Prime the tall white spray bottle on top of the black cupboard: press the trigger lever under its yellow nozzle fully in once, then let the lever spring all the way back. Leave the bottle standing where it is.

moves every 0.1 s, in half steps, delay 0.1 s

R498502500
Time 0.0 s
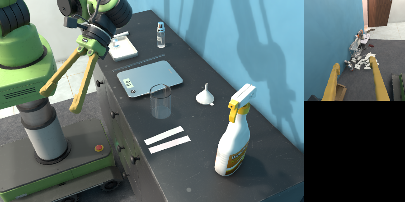C541 R445602369450555433422504562096e392480472

R504502501500496500500
R513500505498492500500
R524500511494486499500
R536500515492480500500
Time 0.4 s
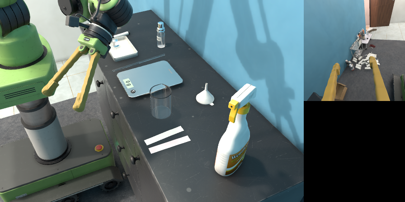C541 R447602370453555431419504559096e392480473

R547500520490472500500
R560502524488466500500
R566500526486464499500
R570500526486462499500
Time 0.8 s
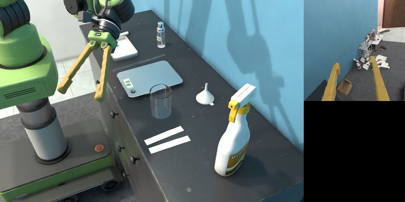C541 R458602375468548418409508540096e392479476

R569500524488462500500
R569500524488462500500
R571500522488462500500
R571500522486462499500
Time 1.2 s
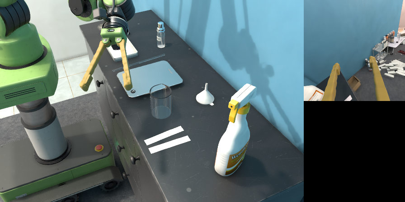C541 R473602380492539409402511514096e394479478

R571502522486462499500
R571502520486462499500
R572500519486462499500
R572500517487462502500
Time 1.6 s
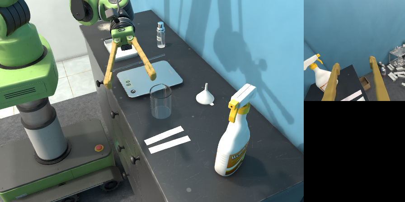C541 R489601385517530406402511486096e398481478

R573502515487462502500
R573502513486462499500
R574502507486462499500
R575502505488462500500
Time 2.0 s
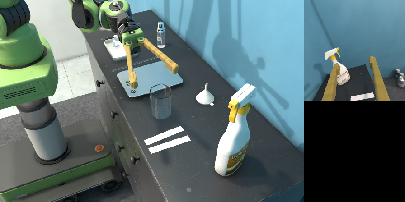C541 R505602388541520411409507460096e405483475

R573504500488460500500
R574504497486460499500
R572504488488468500500
R567506481492478500500
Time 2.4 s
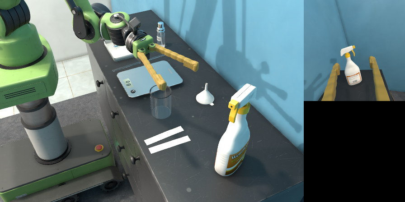C541 R521602388564512424423502436096e411487469

R560506477496486499500
R550506475
R535504477500498500500
R525504478
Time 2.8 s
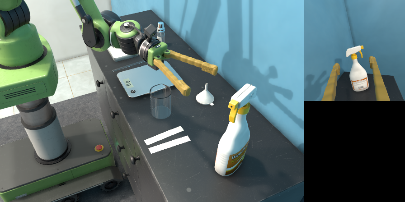C541 R533603383570510429429500430096e418491464

R516504483
R511504488
R504502493
hold
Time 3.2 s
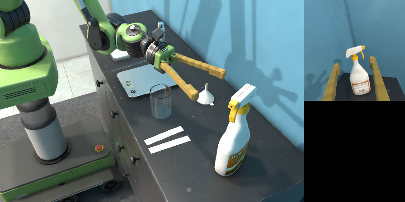C541 R537603380570511429429500430096e420492462

hold
hold
hold
hold
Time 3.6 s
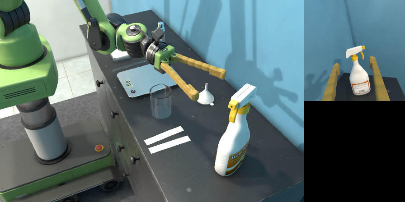C541 R537603380570511429429500430096e420492462

hold
R496502497
hold
hold
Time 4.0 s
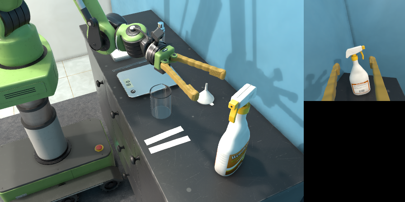C541 R536603380570511429429500430096e420492462

hold
R505510487500502500500
R512520472500506500500
R523528456500506500500
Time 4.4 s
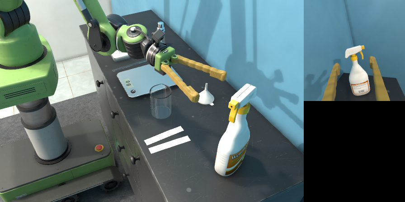C541 R537605379569511428428500431096e421493461

R529528449500506500500
R536526442500506500500
R540520443500504500495
R536512452
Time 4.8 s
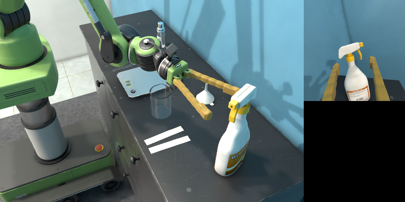C541 R544610368566510425425500434096e429499456

R527506465500500500485
R519504475
R514504482500500500485
R506502491
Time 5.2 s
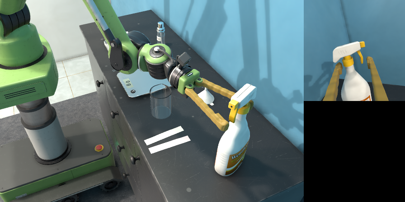C541 R550611361566511425425500434079e432504452

R500500498500500500483
R498500500500500498500
R500502500502500498488
R502502502502500498500
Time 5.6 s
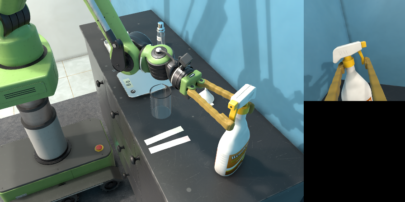C541 R551611360566510425425500434061e433504451

R502500502502500498490
R502500502502500498490
R502500502500500498490
R500500502500500498490
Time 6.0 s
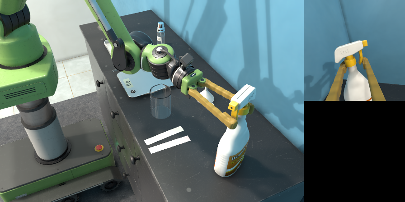C541 R552611361566511425425502434049e433504452

R500500502500500498490
R500500500500500498490
R500500500500500500490
R498500500
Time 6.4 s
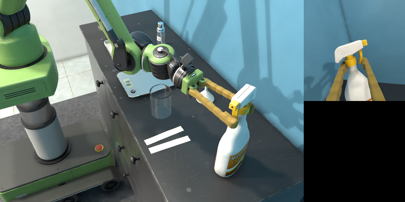C541 R552612361566510425425504434048e434504452

hold
R496500499500500500510
R496500497500500502500
R495500495497500504508
R493500495
R493500495497500504517
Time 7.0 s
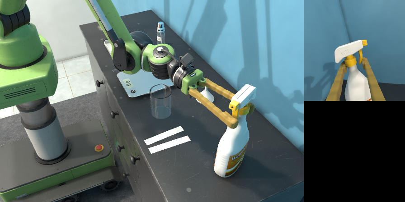C541 R552611361566511425425503434048e433504452

R493500495
R495498495497500504516
hold
hold
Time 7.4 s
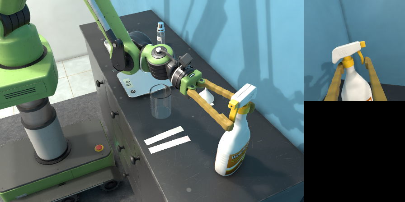C541 R551611360565511425425500434069e433504451

R498502500
R496502501498500500516
R485498515
R469496533
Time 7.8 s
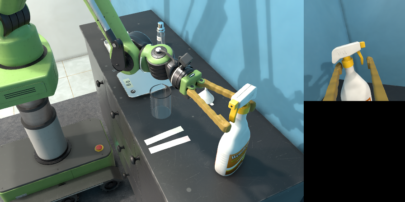C541 R551611360565511425425499434084e433504451

R448492557
R435492571
R427488577
R430490574
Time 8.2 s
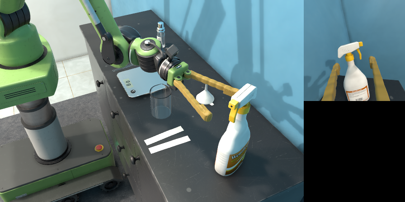C541 R541610371565510425425499434095e429499456

R445492558
R464496538
R482498517
hold
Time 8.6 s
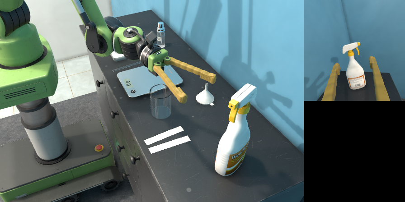C541 R530608383565510425425499434095e423494463

hold
hold
R498502500
hold
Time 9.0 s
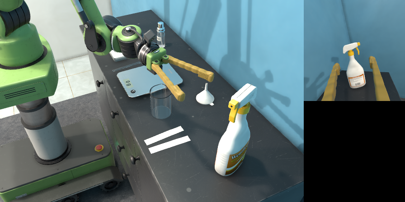C541 R529608384565510425425499434095e422493463

hold
hold
hold
hold
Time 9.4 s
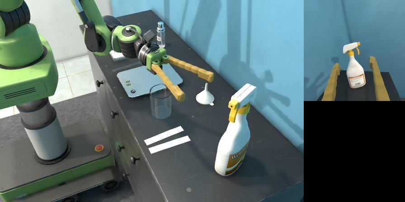C541 R529608384565510425425499434095e422493463

hold
hold
hold
hold
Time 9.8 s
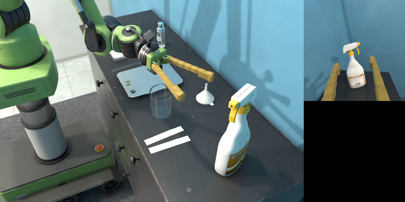C541 R529608384565510425425499434095e422493463

done
